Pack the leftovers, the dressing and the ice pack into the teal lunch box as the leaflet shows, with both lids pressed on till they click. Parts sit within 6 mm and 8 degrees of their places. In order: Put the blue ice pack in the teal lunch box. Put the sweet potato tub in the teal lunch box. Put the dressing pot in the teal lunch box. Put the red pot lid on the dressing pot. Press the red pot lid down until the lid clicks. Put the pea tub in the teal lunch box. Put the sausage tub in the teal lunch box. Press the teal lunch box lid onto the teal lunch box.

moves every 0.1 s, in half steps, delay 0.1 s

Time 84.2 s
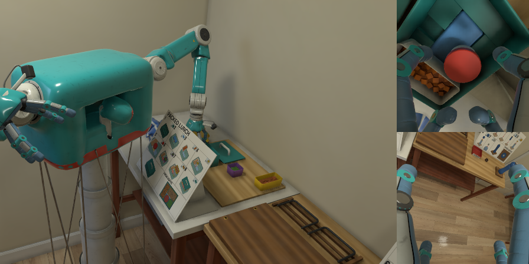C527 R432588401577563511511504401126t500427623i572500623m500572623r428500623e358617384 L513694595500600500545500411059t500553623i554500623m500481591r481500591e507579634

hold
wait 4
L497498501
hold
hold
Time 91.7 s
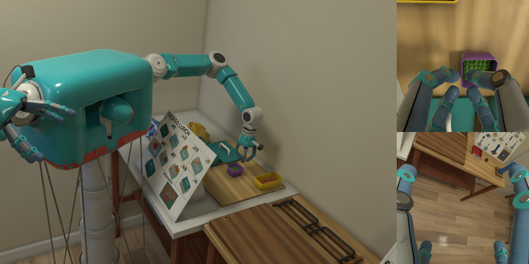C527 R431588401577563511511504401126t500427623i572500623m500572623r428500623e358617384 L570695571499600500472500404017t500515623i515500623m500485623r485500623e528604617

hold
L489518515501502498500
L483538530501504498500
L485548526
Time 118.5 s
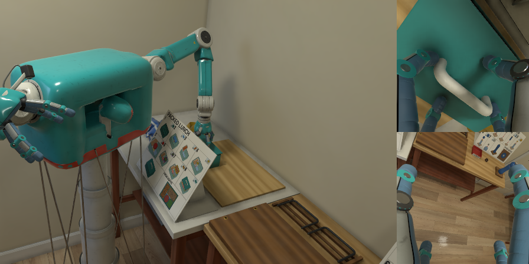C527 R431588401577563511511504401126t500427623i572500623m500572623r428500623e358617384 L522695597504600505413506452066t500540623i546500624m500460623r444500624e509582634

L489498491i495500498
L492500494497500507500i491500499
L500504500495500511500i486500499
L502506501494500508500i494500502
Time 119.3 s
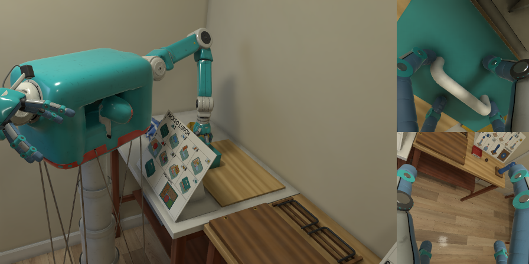C527 R431588401577563511511504401126t500427623i572500623m500572623r428500623e358617384 L521696596501600500413501451066t500540623i548500623m500460623r447500624e508582634

Li489500501
L499506502
L499510502
L499514502
L498518504
L498520504i496500499
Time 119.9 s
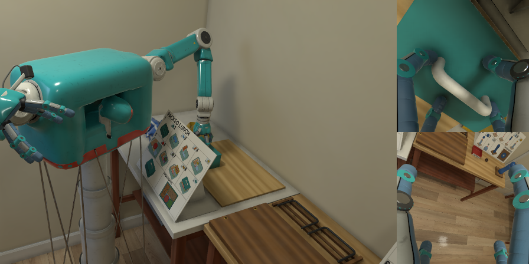C527 R431588401577563511511504401126t500427623i572500623m500572623r428500623e358617384 L521697596501600500413501451066t500540623i547500624m500460623r446500624e509582634

L498520504i495500499
L498518504i494500499
L498508504t500500501i491500500
L497498503i490500501m500500501
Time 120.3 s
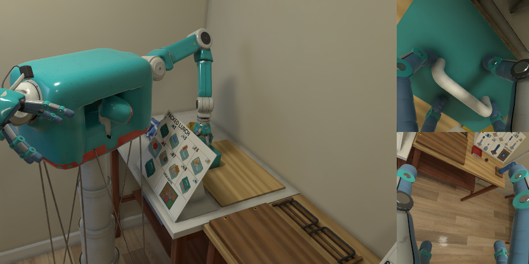C527 R431588400577563511511504401126t500427623i572500623m500572623r428500623e358617384 L521697596501600500413501451066t500540623i547500622m500460623r446500624e509583634

L497492503i491500502
L499488502i496500501
Li492500500
Li488500499
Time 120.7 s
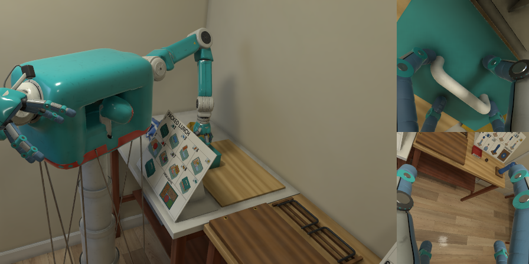C527 R431588401577563511511504401126t500427623i572500623m500572623r428500623e358617384 L521696596500600500413500451066t500540624i549500624m500460624r448500624e508582634

Li485500499
hold
Li485500499
Lt500505501i491500501m500495501r507500501
Lt500515502i504500502m500485502r497500501
Lt500525501i517500501m500474501r486500500
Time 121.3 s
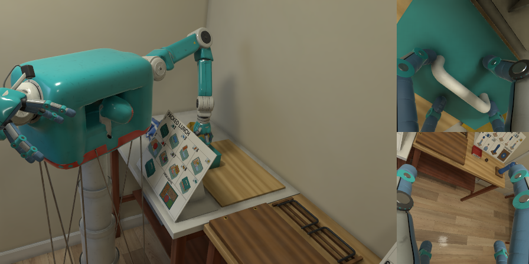C527 R431588401577563511511504401126t500427623i572500623m500572623r428500623e358617384 L521696596501600500413501451068t500541624i548500624m500459624r447500625e508581634

Lt500525499i523500498m500473498r481500498
Lt500520497m500481497
Lt500510498
Li504500499m500496499
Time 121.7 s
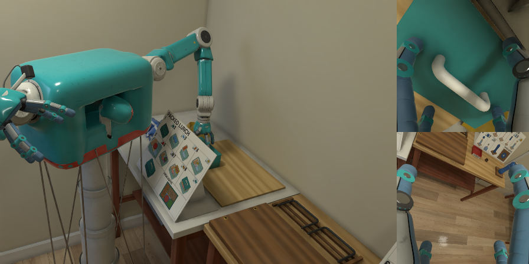C527 R431588401577563511511504401126t500427623i572500623m500572623r428500623e358617384 L521695596501600500413501451124t500569624i568500624m500431624r430500624e508581634

hold
L498496499i501500500
L500484500
L506468496501496498500
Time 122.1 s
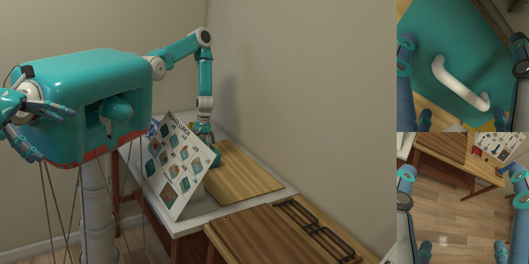C527 R431588401577563511511504401126t500427623i572500623m500572623r428500623e358617384 L521695596500600501413501451126t500573623i573500623m500427623r428500623e508581634

L526446485507484494500
L548428472510472491500
L566420462512466488500
L574422457513460484500
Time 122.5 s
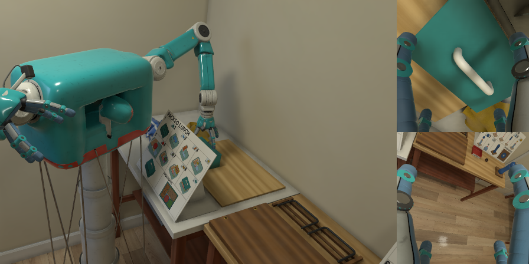C527 R431588401577563511511504401126t500427623i572500623m500572623r428500623e358617384 L527685593504600505419506442126t500573623i573500623m500427623r428500623e507575633

L578430454514458482500
L577442456512460481500
L560464464509468484500
L540484476506478490500e530530486
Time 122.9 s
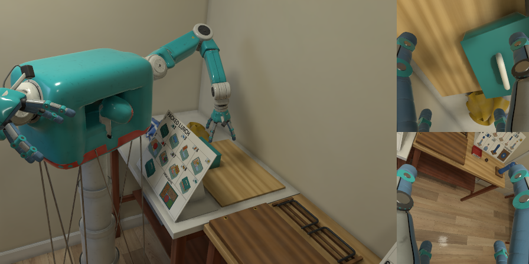C527 R431588401577563511511504401126t500427623i572500623m500572623r428500623e358617384 L543670583513598516441521422126t500573623i573500623m500427623r428500623e511579631

L520494489504490495500
hold
L499500502501500498500
hold
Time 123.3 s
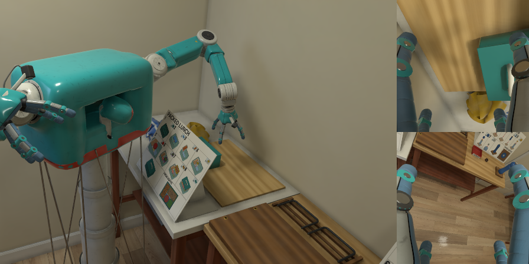C527 R431588401577563511511504401126t500427623i572500623m500572623r428500623e358617384 L549668580515597521451526417126t500573623i573500623m500427623r428500623e515583629

hold
hold
hold
hold
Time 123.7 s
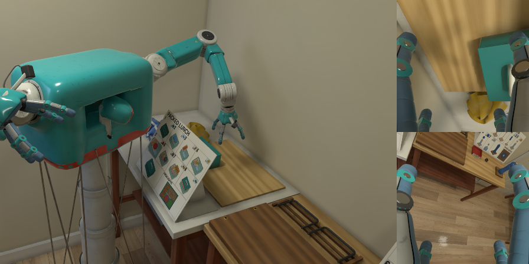C527 R431588401577563511511504401126t500427623i572500623m500572623r428500623e358617384 L549668580516596521451526417126t500573623i573500623m500427623r428500623e515583629

hold
hold
hold
hold
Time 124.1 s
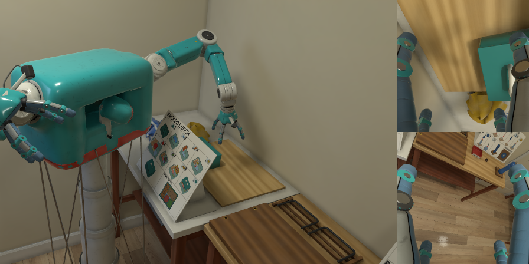C527 R431588401577563511511504401126t500427623i572500623m500572623r428500623e358617384 L549668580516596521451526417126t500573623i573500623m500427623r428500623e515583629

done
